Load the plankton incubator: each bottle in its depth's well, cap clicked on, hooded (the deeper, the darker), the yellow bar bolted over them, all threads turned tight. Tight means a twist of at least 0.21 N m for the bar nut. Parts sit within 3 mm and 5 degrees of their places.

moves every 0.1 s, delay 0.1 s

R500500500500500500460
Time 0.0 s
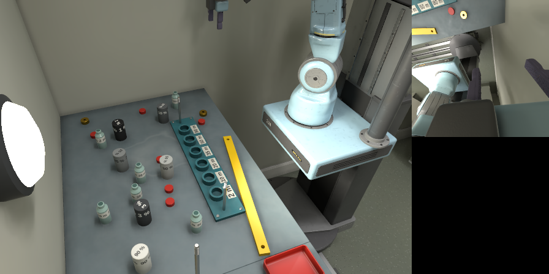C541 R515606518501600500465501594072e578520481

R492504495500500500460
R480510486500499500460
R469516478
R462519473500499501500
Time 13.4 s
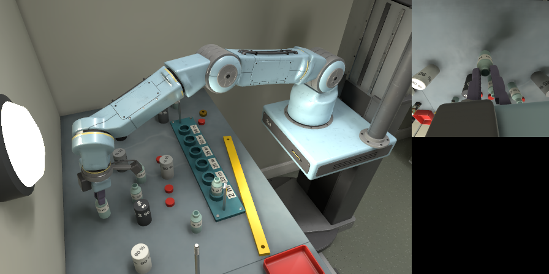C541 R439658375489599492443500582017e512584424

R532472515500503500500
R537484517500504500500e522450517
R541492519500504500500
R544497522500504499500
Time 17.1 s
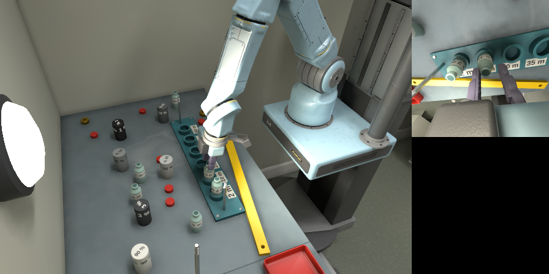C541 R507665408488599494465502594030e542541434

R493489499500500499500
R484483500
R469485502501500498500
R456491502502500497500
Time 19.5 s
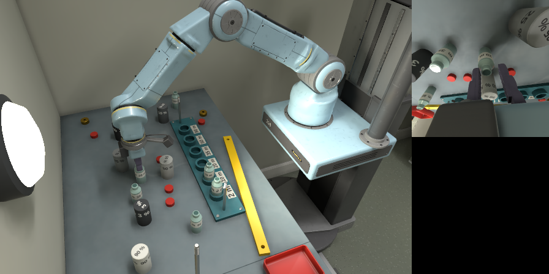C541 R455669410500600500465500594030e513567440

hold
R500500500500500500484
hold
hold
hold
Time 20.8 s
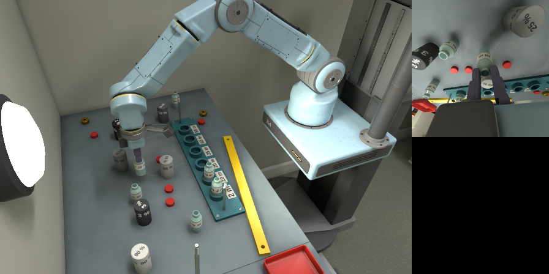C541 R457655411500600500465500594017e520557443

R541479511
R548491513
R550497513
R552501514
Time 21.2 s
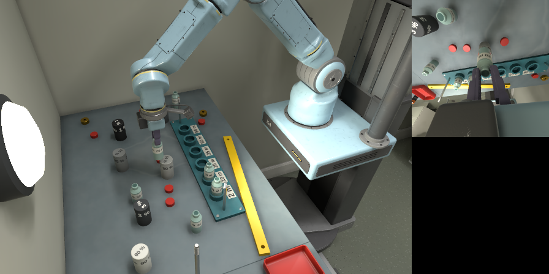C541 R475647416500600500465500594017e533542447

R551505513
R548512513
R542519511
R526524507
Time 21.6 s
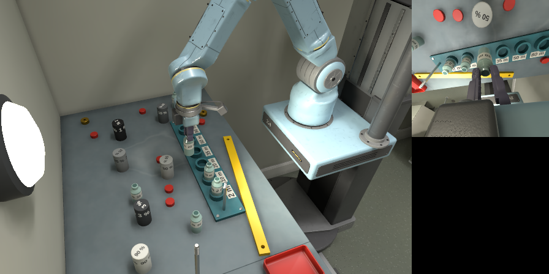C541 R497650421500600500465500594017e542536449

R512524503
R503515501
hold
R500500500
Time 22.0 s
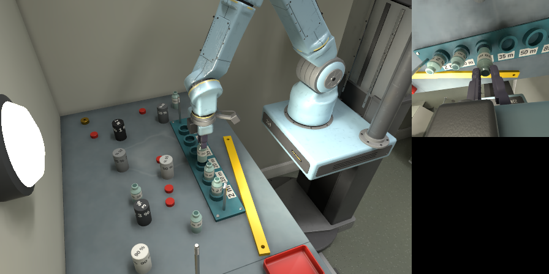C541 R502658423500600500465500594017e540538447

hold
hold
R500502500499500500500
R500506500
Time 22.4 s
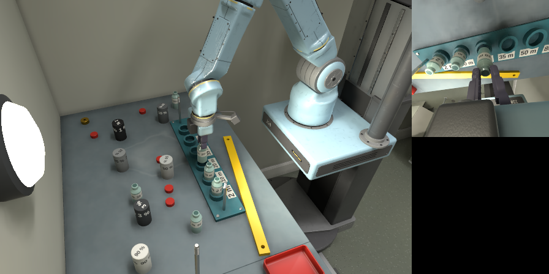C541 R502658423500600500465500594017e539538447

R499508500499500500500
R500508499
R500509500
R500510500
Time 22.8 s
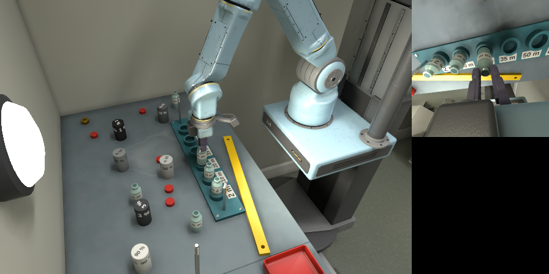C541 R502662423500600498465501594017e537540446

R500510500
R500508500
R500505500
hold
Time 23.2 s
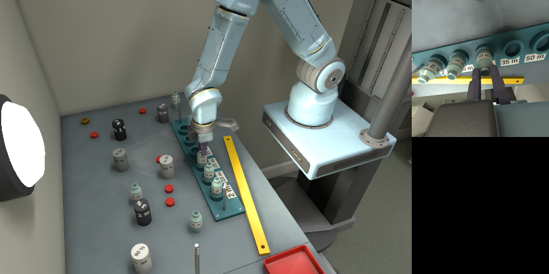C541 R502666423500600499465501594017e535542445

hold
R500500500500500500513
hold
hold
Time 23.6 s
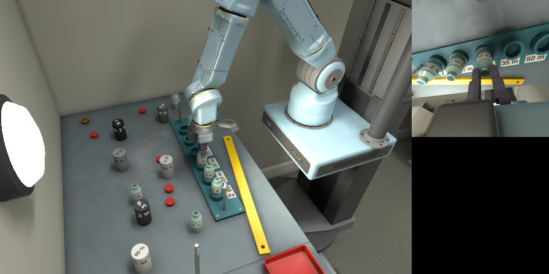C541 R502666423500600499465501594019e535542445

hold
hold
hold
R500499499
R501497498
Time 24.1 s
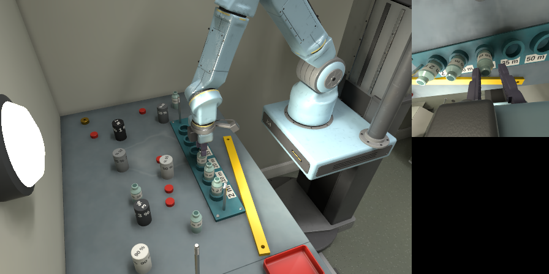C541 R502666423500600499465501594030e535542445

R497492495
R489484491
R477482484
R466489476
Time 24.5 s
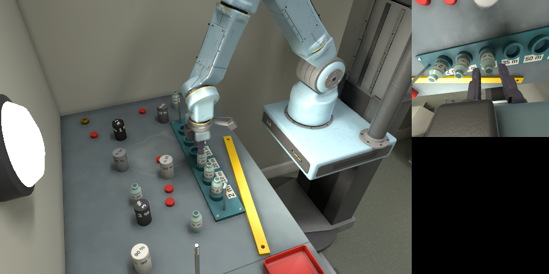C541 R497660418500600499465501594030e536541445

R458496470
R454499468501500500500
R454499467
R455500468
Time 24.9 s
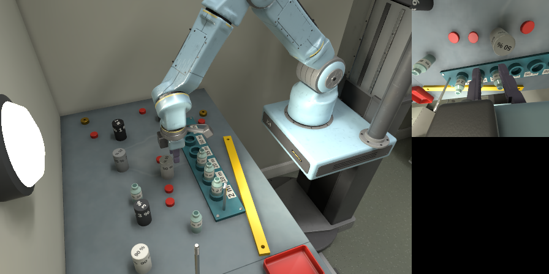C541 R478659405500600500465500594030e528551438

R455500468
R455501468
R463505473
R474510482
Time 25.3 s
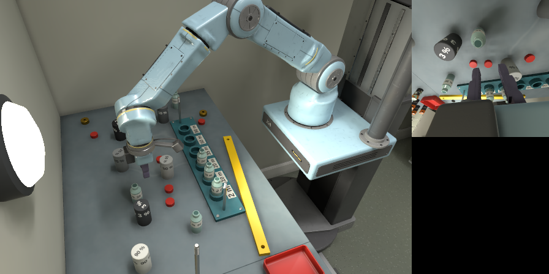C541 R459660392500600500465500594030e518566430

R487510491
R495505497
hold
R500500500
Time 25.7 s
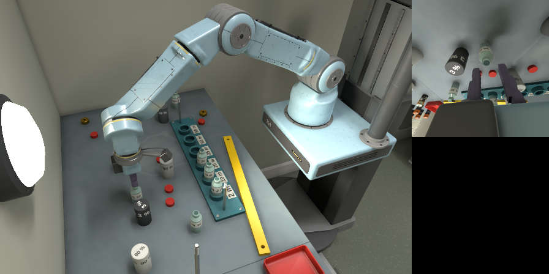C541 R456662390500600500465500594030e516571428

hold
R500503500
R499509500
R499513500
R500513500501500500500
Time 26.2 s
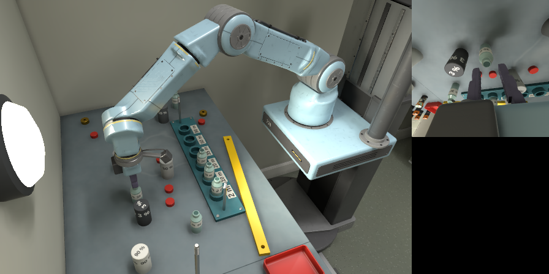C541 R456665389500600500465500594030e515573428

R500511501
R499508501500500500500
R499503502
hold
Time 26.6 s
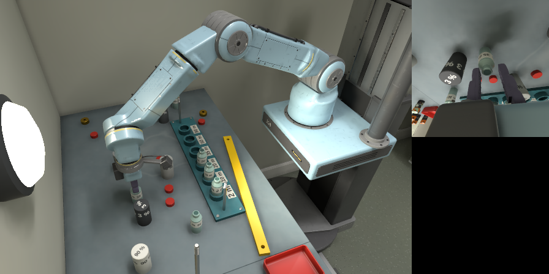C541 R455669390500600500465500594030e514575428

hold
hold
R500500500500500500484
hold
hold
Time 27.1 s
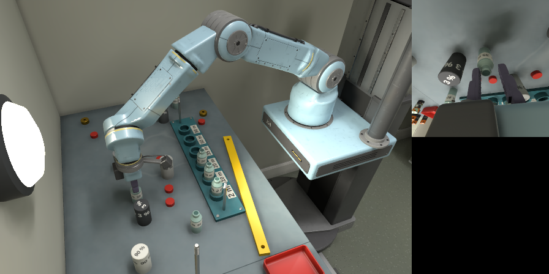C541 R456669390500600500465500594022e514574428

hold
R501492500500500500495
R501478501
R506466507e509476511
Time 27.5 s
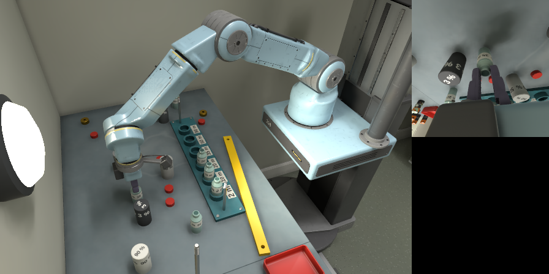C541 R456667390500600500465500594017e516572428

R513460516e514465518
R521463525
R528472531
R531482536
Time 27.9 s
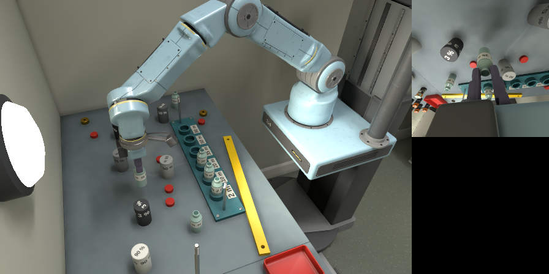C541 R462651398499600500465500594017e523555437

R533489539
R534495539
R535498540
R534500540
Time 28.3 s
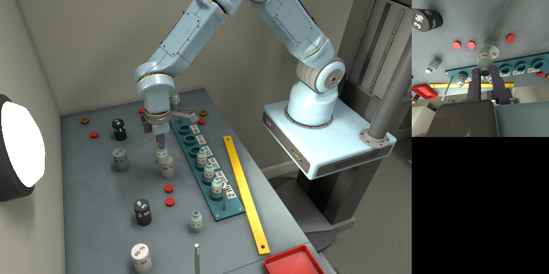C541 R477647414500600500465500594017e533542447

R534503539
R532509537
R531516536
R523521527
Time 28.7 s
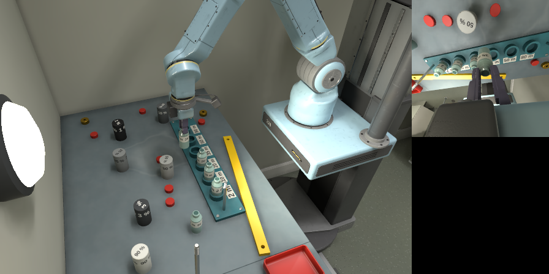C541 R491649431500600500465500594017e540536455

R513524514
R504520505
hold
R500501501
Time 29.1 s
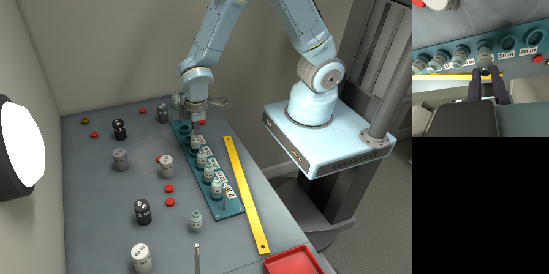C541 R496658437500600500465500594017e537538455

hold
R500500500
R500501500
R500505500499500500500
R500507500498500500500
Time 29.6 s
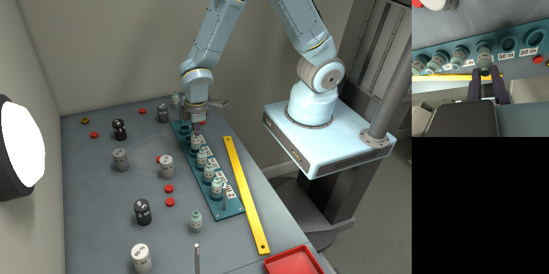C541 R496658437500600500465500594017e536538455

R500508500
R500509499
R500510499
R500510500
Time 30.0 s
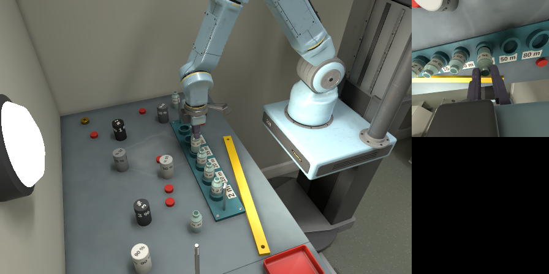C541 R496662437500600498465502594017e533540455

R500509500
R500507500
hold
hold
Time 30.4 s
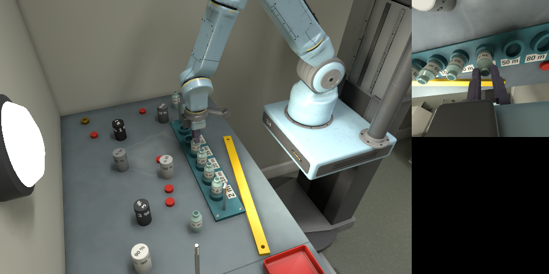C541 R496666437500600498465502594017e531542454

hold
R500500500500500500513
hold
hold
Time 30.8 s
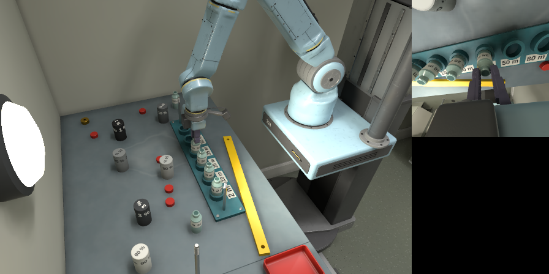C541 R496666437500600498465502594025e531542454

hold
R500499500
R500497499
R500489499
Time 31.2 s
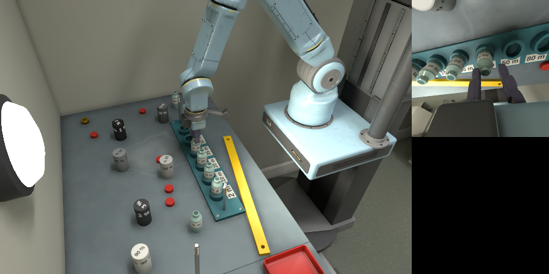C541 R496665437500600498465502594030e532542454

R500477501
R497470512
R492469527
R489476539
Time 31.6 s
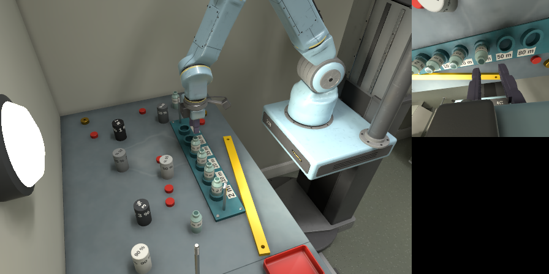C541 R495654442500600498465502594030e539535460

R487484545501500500500
R485491548
R485496549
R486498549
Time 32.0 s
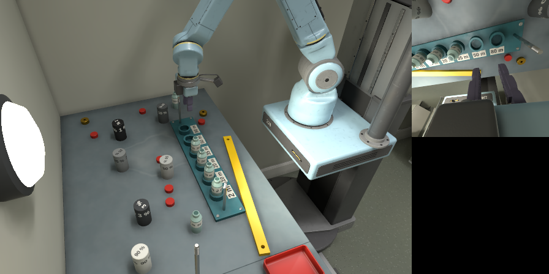C541 R489649463500600499465501594030e540534472

R486499548
R485500548501500500500
R485500550
R486503549
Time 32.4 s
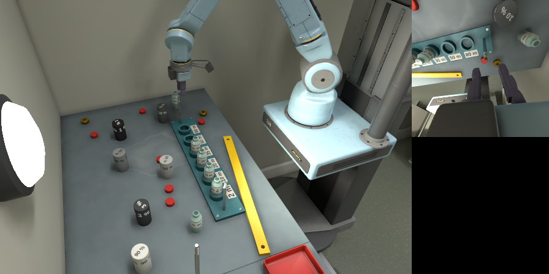C541 R482649484500600499465501594030e537536482

R486506548
R486513546501500500500
R487520540
R491526530
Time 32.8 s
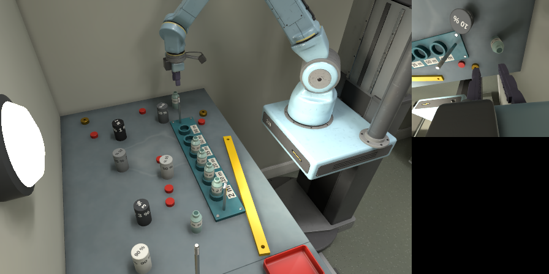C541 R476654503500600500465500594030e531543493

R495526516
R499519504
hold
hold
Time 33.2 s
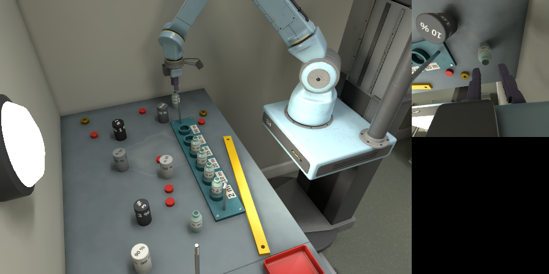C541 R475662508500600500465500594030e527548496

hold
R499506499
R499512499
R499514499
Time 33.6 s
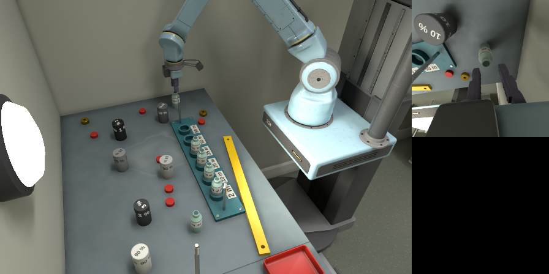C541 R475665507500600500465500594030e525549496

R500512500
R500509501
R499505502
R499502502
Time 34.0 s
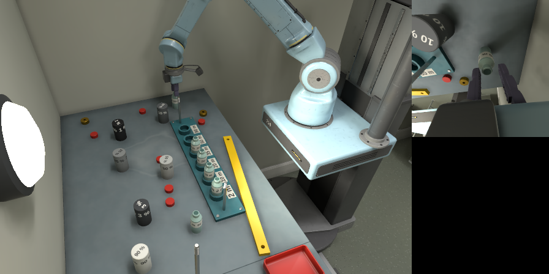C541 R475668507500600500465500594030e523551497

hold
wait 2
R500500500500500500484
hold
hold
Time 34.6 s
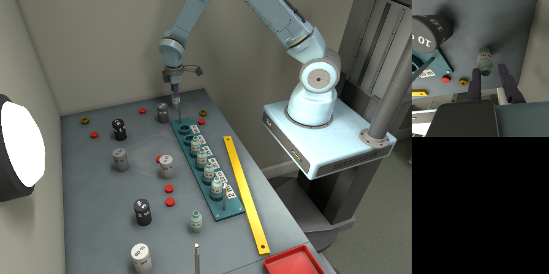C541 R475669508500600500465500594023e523552497

hold
R500492500500500500495
R500478499
R501464498
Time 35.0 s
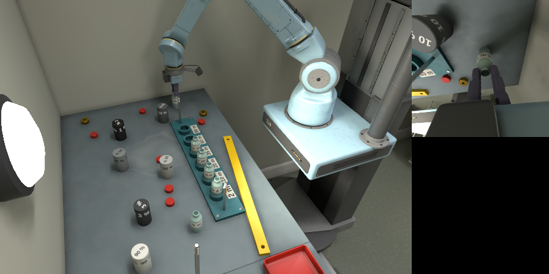C541 R475666508500600500465500594016e525549497

R502455496
R503451492
R504451487
R506456479
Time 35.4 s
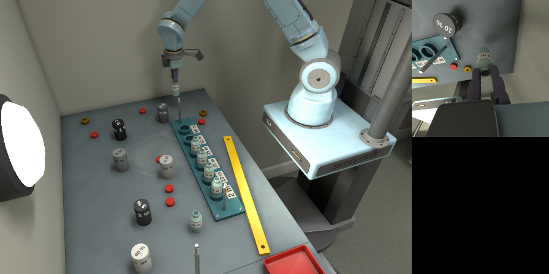C541 R476647505500600500465500594017e536538492

R508464469
R511475460
R513488455
R514496452
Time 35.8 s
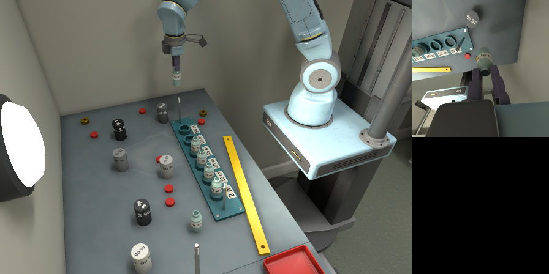C541 R480633491500600500465500594017e545531482

R514500451
R514503452
R513508452
R513516454
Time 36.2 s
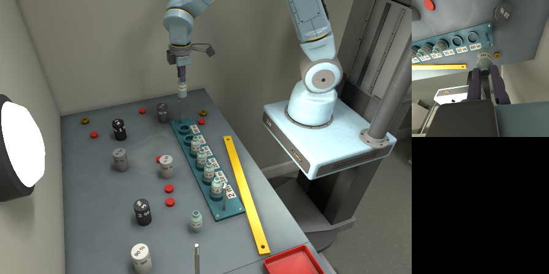C541 R486634470500600500465500594017e548529474

R511525460
R509534468
R506542477
R503541487
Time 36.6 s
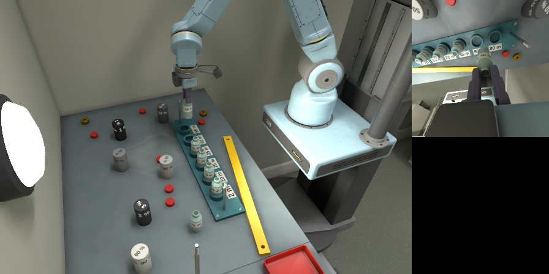C541 R490646454500600500465500594017e541534467

R502532494
R501520499
R500509500
hold
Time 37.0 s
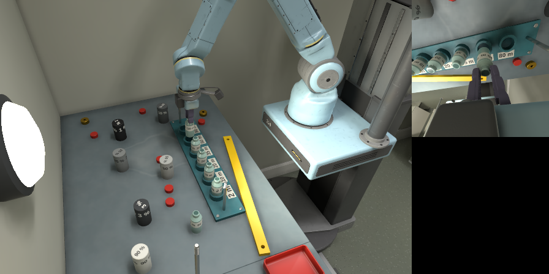C541 R491658452500600500465500594017e534538464

hold
hold
hold
R500502501499500500500
R499505501
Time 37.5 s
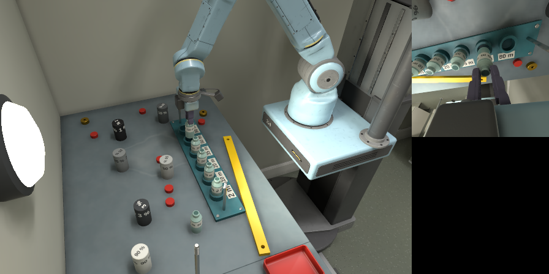C541 R491658452500600500465500594017e534538465

R499508501
R500508500
R500510500
R500510500
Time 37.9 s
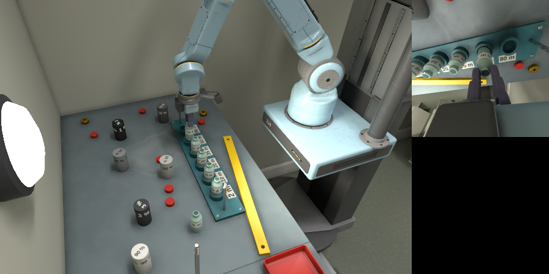C541 R491662452500600499465500594017e531540465

R500510500
R500508500
R500505499
hold
